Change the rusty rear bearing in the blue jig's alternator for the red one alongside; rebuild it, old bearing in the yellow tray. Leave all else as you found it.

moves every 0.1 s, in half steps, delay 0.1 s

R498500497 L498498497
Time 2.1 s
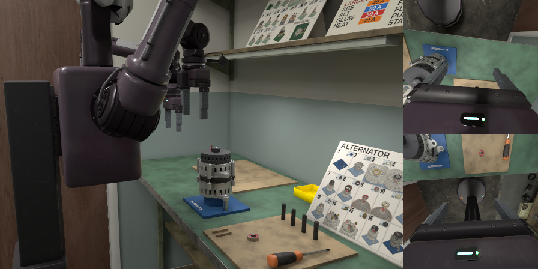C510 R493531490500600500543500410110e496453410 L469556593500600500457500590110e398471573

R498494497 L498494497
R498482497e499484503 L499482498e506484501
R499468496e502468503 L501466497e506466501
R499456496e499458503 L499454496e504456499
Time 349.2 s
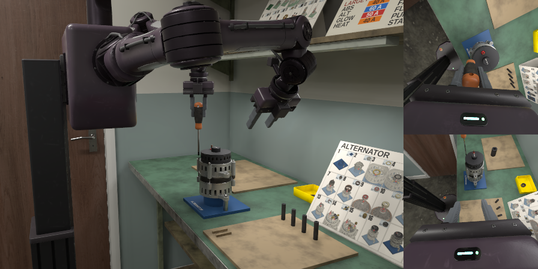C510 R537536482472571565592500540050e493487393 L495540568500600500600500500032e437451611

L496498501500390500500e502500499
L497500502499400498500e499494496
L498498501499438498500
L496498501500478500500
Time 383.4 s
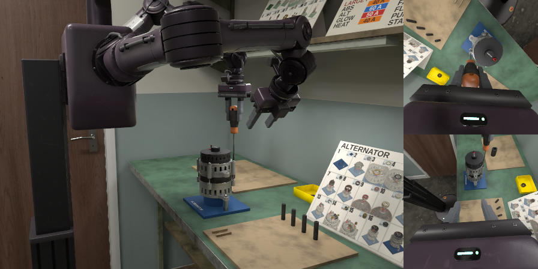C510 R537536482472571565592500540050e493487393 L528542555500600500415500553032e457442578

hold
hold
L496496501500494500500
L496488501500486500500
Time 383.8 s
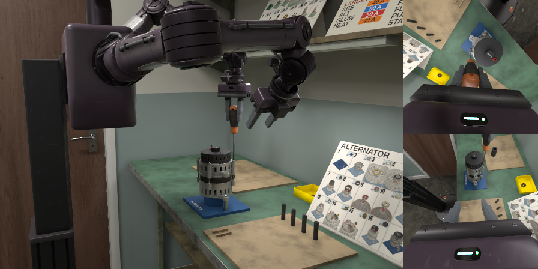C510 R537536482472571565592500540050e493487393 L528542555501600500415501553032e457442578

L497484502500476500500
L496486501500460500500
L496492501500430500500
L496496501500406500500
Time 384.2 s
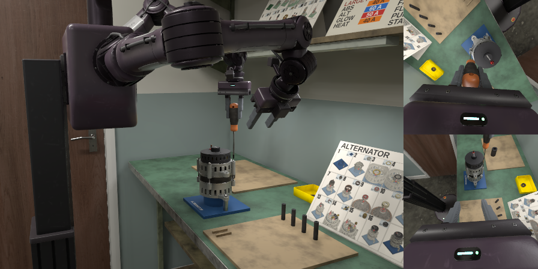C510 R537536482472571565592500540050e493487393 L528540555500600500404500529032e456442580

L497498502500394500500
L497500502500392500500
L497500502499392498500
L496498501499392498500
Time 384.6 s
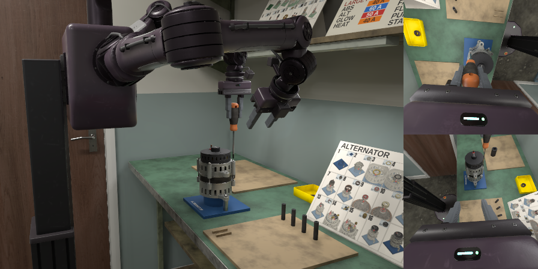C510 R537536482472571565592500540050e493487393 L528540555500600500413500451032e459447584

L496498501500392500500
L496498501500392500500
L496498501500392500500e511516502
L496500501500392500500e507506495
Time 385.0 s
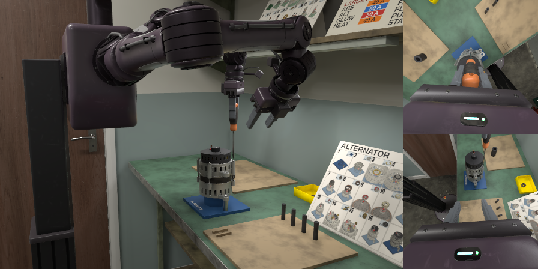C510 R537536482472571565592500540050e493487393 L527540555500600500477500403032e461453589

L497498502500392500500e505502494
L496498501500390500500e504502495
L496498501500390500500e505504497
L496498501502392499500e504502495
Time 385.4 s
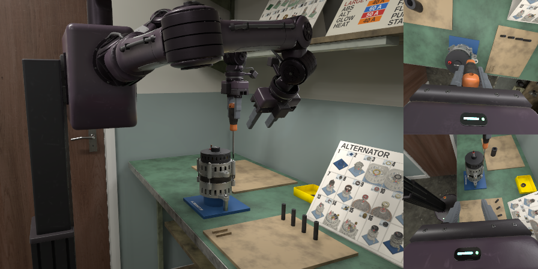C510 R537536482472571565592500540050e493487393 L527540555500600500547500412032e461453589

L497498502500392500500e504504495
L496500501499392498500e504504495
L496498501499390498500e504502495
L497498502500392500500e505500494
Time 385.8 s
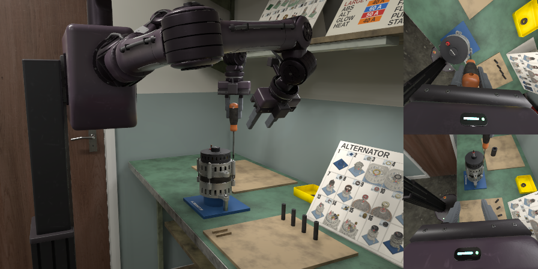C510 R537536482472571565592500540050e493487393 L527540555501600500599499485032e461454590

L497498502500392500500e506500491
L496500501500390500500e504500492
L496498501499390498500e505504497
L496498501499398498500e504502495
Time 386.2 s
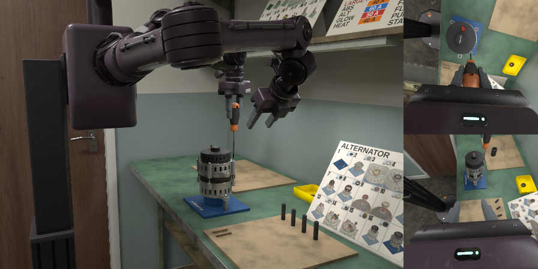C510 R537536482472571565592500540050e493487393 L527540556500600501578499563032e461453589

L496498501498436501500
hold
L496498501500498500500
hold
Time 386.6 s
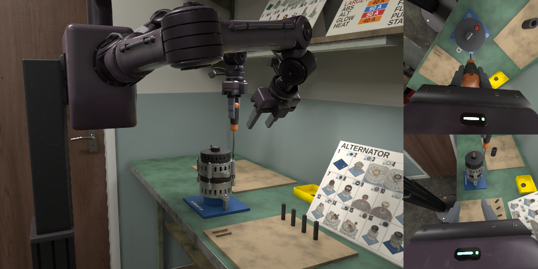C510 R537536482472571565592500540050e493487393 L527540555500600500549500587032e461453589

L497500502
L497504502
L497510502
L497514499
L497512499500506500500e505502494
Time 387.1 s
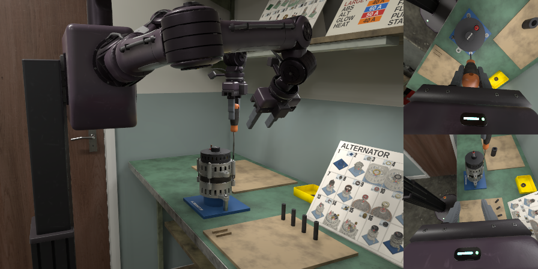C510 R537536482472571565592500540050e493487393 L527541556500600500549500587032e461454589

L496508501500546500500e501490487
L494506502500592500500e498482482
L494506502500612500500
L497506502500616500500
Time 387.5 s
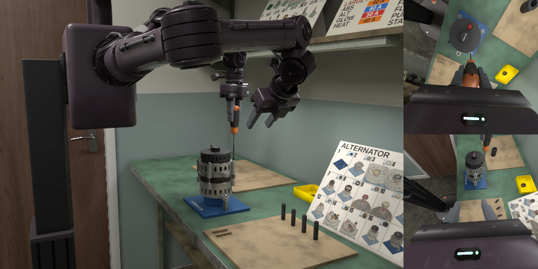C510 R537536482472571565592500540050e493487393 L528542555500600500575500566032e461452588

L497506502501616502500e494478470
L497506502502616499500
L496506501502616499500e498488479
L497506502502616499500e506500491
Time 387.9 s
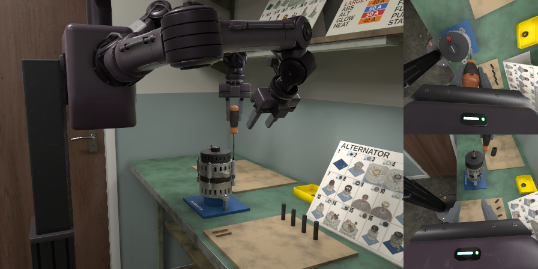C510 R537536482472571565592500540050e493487393 L528542556500600500599500485032e458446583

L497506502500616500500e507504495
L497506502500616500500e507504495
L497506502502616499500e505502494
L497506502502616499500e505504497
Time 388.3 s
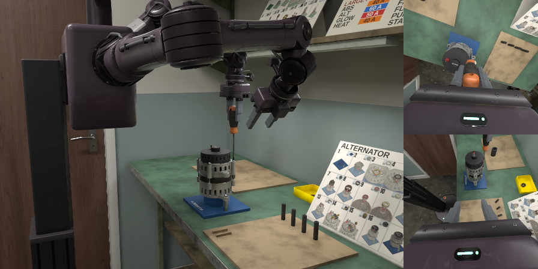C510 R537536482472571565592500540050e493487393 L528542556500600500562500421032e458445582

L497506502500616500500e506506498
L497506502500614500500e507508500
L497506502500614500500e505504497
L495506503500616500500e504502495
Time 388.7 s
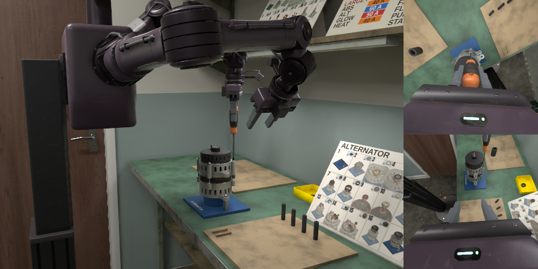C510 R537536482472571565592500540050e493487393 L528542555500600500469500405032e458445582

L495506503502616499500e505504497
L497506502502616499500e507508500
L497506502500616500500e507506495
L497506502500616500500e505504494
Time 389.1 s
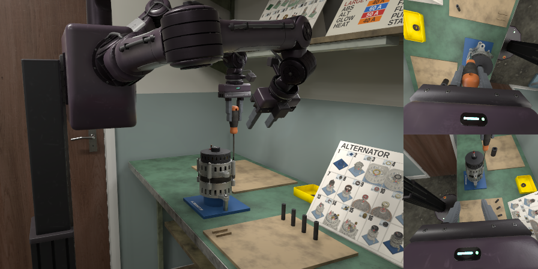C510 R537536482472571565592500540050e493487393 L528542555500600500408500462032e458445582

L497506502502616499500e505502494
L497506502502608499500
L497506502500566500500
L497506502502524499500
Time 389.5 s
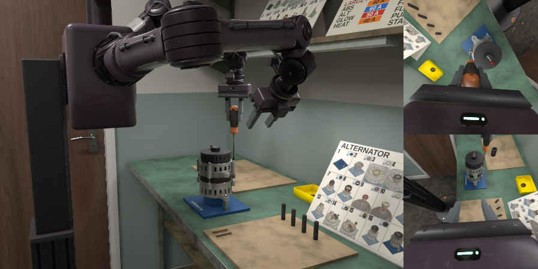C510 R537536482472571565592500540050e493487393 L528542555500600500410500544032e458444581

hold
hold
L497498502500496500500
L497488502500488500500
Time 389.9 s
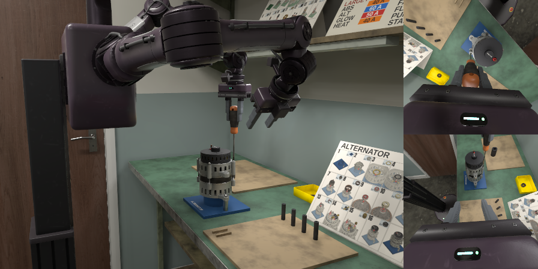C510 R537536482472571565592500540050e493487393 L528542555500600500415500553032e458443580

L497484502502474499500
L496484501502460499500
L493492500499432498500
L496496501499406498500
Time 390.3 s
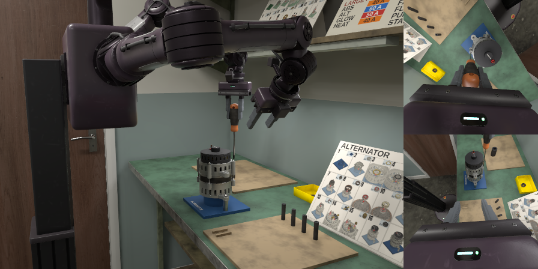C510 R537536482472571565592500540050e493487393 L528540556500600501406500535032e457443581

L497500502500394500500
L498500501500392500500
L496498501499392498500
L496498501499392498500
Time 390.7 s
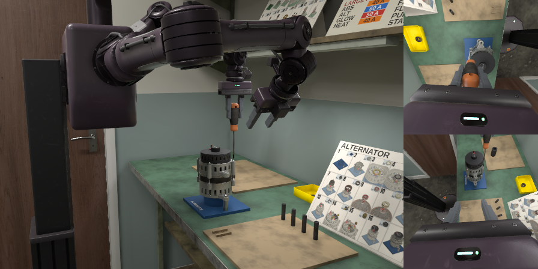C510 R537536482472571565592500540050e493487393 L528540556500600501405500470032e459448585

L496498501499392498500
L496498501500390500500e511518502
L496498501500392500500e508508497
L497498502500392500500e504502495
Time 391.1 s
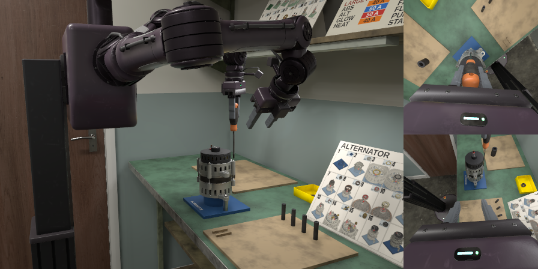C510 R537536482472571565592500540050e493487393 L528540556500600500467500406032e461453589

L497500502500390500500e504504495
L496500501500390500500e504504495
L496498501499392498500e504500495
L496498501499392498500e504500495
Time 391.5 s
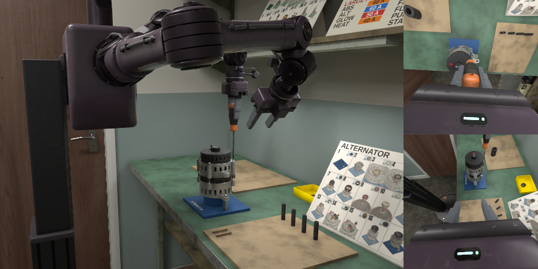C510 R537536482472571565592500540050e493487393 L528540556500600500538500407032e461454589

L496498501500390500500e504502495
L496498501500390500500e504500492
L496498501500392500500e504504495
L496498501500392500500e504502495
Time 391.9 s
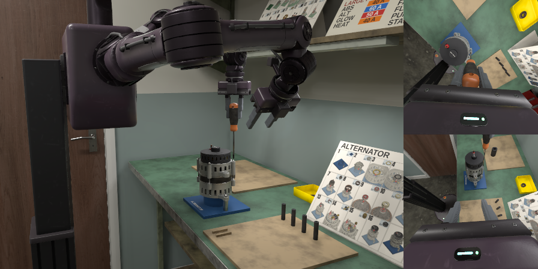C510 R537536482472571565592500540050e493487393 L528540555500600500597500475032e461453589

L497498502500390500500e505504497
L497498502499392498500e505504497
L496500501499392498500e504502495
L496498501500398500500e505502494
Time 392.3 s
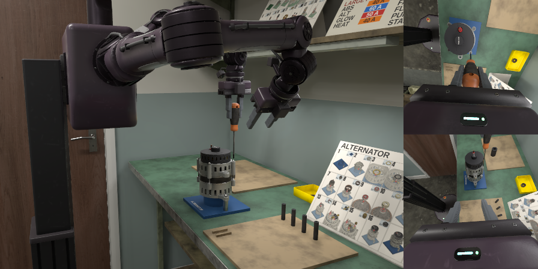C510 R537536482472571565592500540050e493487393 L528540556500600500589500545032e461454590

L496498501500436500500
L496498501500478500500
hold
hold
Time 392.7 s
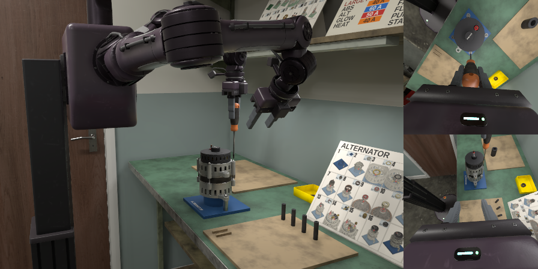C510 R537536482472571565592500540050e493487393 L528540555500600501549499587032e461454590

L497506499
L497512499
L496514501
L496510501499508498500
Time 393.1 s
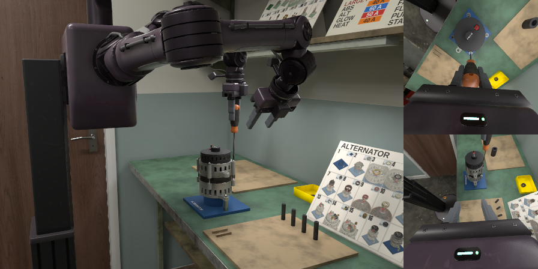C510 R537536482472571565592500540050e493487393 L528541555500600501549499587032e462455590

L496506501500548500500
L496506501500590500500e498484482
L497506502500610500500
L497506502500616500500e496478476
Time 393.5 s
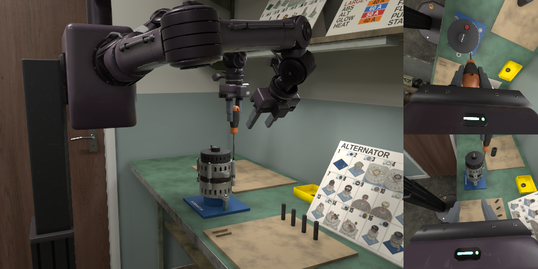C510 R537536482472571565592500540050e493487393 L527543555501600500582499558032e461453589

L497506502500616500500
L496506501500616500500
L496506501500616500500
L496506501500616500500
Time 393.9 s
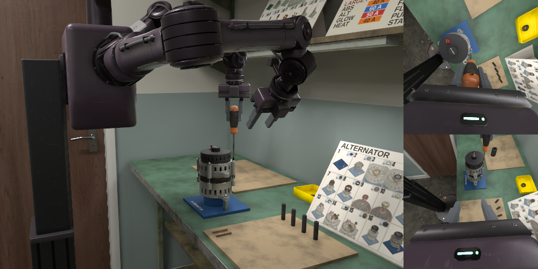C510 R537536482472571565592500540050e493487393 L528543555500600500597500475032e459448584

L496506501500616500500e504498488
L496506501500616500500e507506495
L497506502500616500500e506506498
L497506502500616500500e507506500
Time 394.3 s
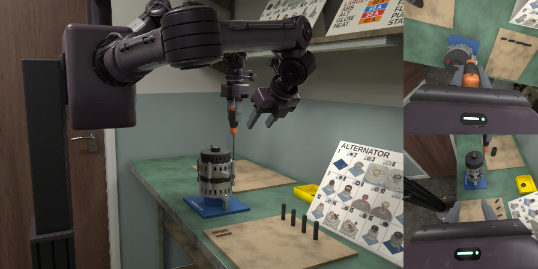C510 R537536482472571565592500540050e493487393 L528543555500600500543500410032e458445582

L496506501500616500500e506506498
L496506501500616500500e506506498
L497506502500616500500e504506499
L497506502500616500500e506508501
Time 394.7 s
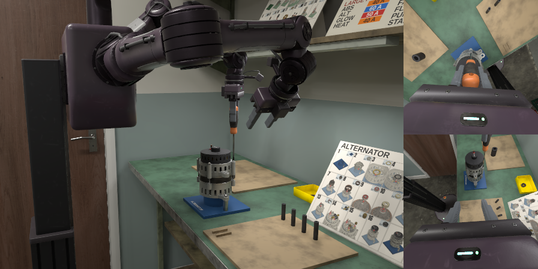C510 R537536482472571565592500540050e493487393 L528543555500600501469501405032e458445581

L497506502500614500500e505504497
L497506502500614500500e505502497
L497506502500616500500e504504499
L497506502500616500500e506508501
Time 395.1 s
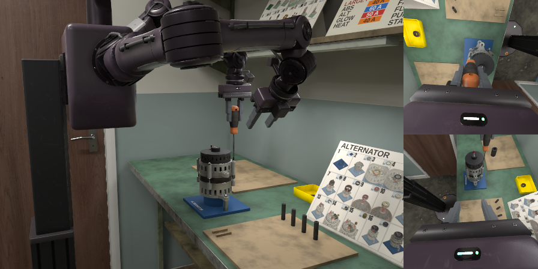C510 R537536482472571565592500540050e493487393 L528543555500600500404500472032e458445581

L497506502500616500500
L497506502500608500500
L496506501500568500500
hold
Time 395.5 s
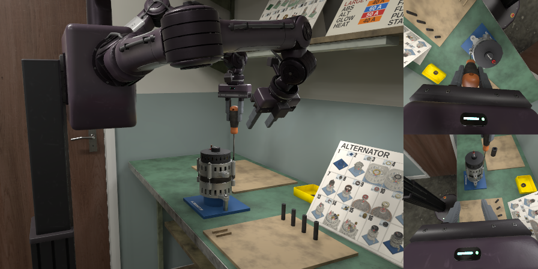C510 R537536482472571565592500540050e493487393 L528543555500600500413500549032e458443579

hold
hold
L497498502499496498500
L496488501499488498500
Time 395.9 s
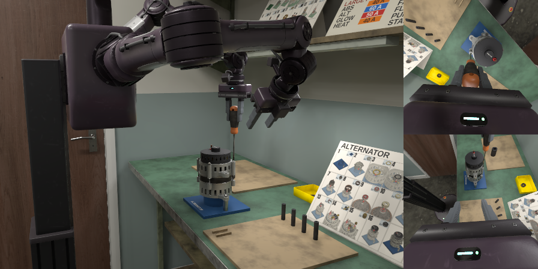C510 R537536482472571565592500540050e493487393 L528543555500600500415500553032e457443578

L496484501500474500500
L496486501500458500500
L496492501500432500500
L497496502499406498500
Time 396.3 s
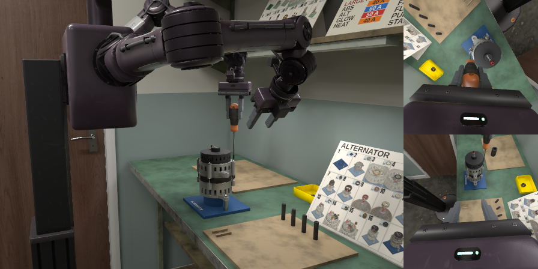C510 R537536482472571565592500540050e493487393 L528540555500600500404500528032e457443580

L497498502499394498500
L497498502500392500500
L496500501500392500500
L496500501500392500500
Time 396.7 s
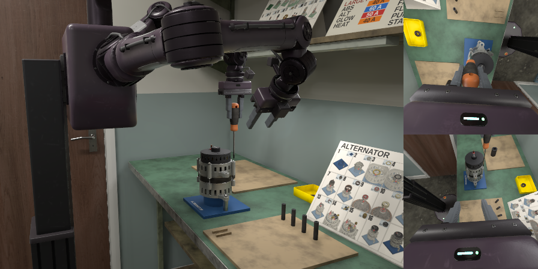C510 R537536482472571565592500540050e493487393 L528540555500600500408500460032e459448585

L496498501500392500500
L496498501500392500500
L496498501500392500500e508514502
L497498502500390500500e505504497
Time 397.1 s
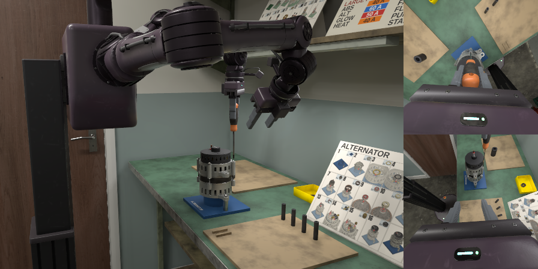C510 R537536482472571565592500540050e493487393 L528540555500600500476500403032e461454589

L496498501501390497500e504500495
L496500501501392497500e503498493
L496498501500392500500e504502495
L496498501498390501500e505504494
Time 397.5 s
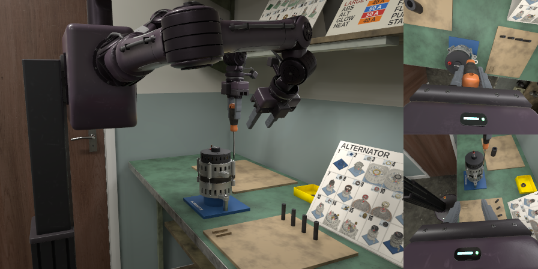C510 R537536482472571565592500540050e493487393 L528540555501600501556500417032e461453589

L497498502500390500500e504502495
L497498502500392500500e505504497
L496498501499392498500e504502495
L496500501499392498500e504504495
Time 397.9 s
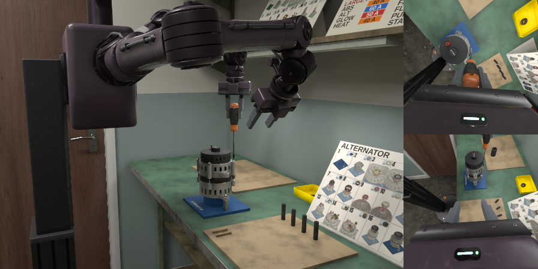C510 R537536482472571565592500540050e493487393 L528540555500600500599500485032e461454589

L496498501500390500500e505502494
L496498501500390500500e504498492
L496498501500392500500e504502495
L496498501500400500500e504502495
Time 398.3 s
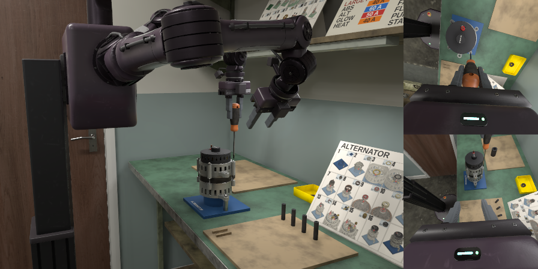C510 R537536482472571565592500540050e493487393 L528540555500600501578499563032e461453589

L497498502499436498500
hold
hold
L496500501500500500500
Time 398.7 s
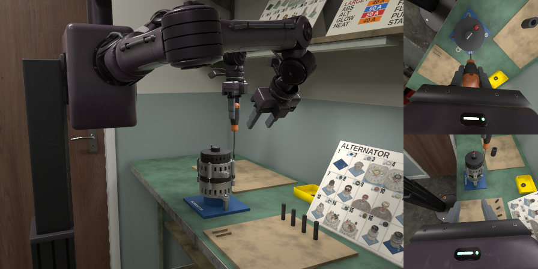C510 R537536482472571565592500540050e493487393 L528540555501600500549499587032e461454590

hold
hold
L496504501
L493510500
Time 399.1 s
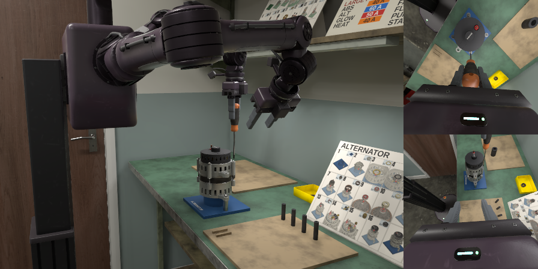C510 R537536482472571565592500540050e493487393 L528540555501600500549499587032e461454590

L493512500
L496512501500508500500
L497508502500548500500e501492484
L496506501498590501500e497480478
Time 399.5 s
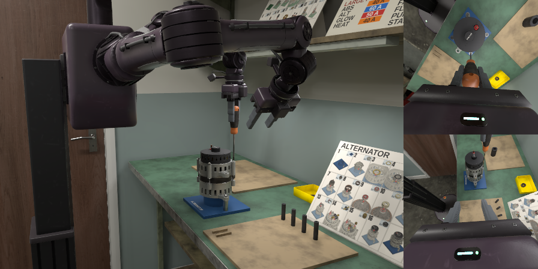C510 R537536482472571565592500540050e493487393 L527543555501600501551499586032e462455590

L496506501500610500500
L496506501501616502500
L496506501501616502500
L496506501501616502500e494476470
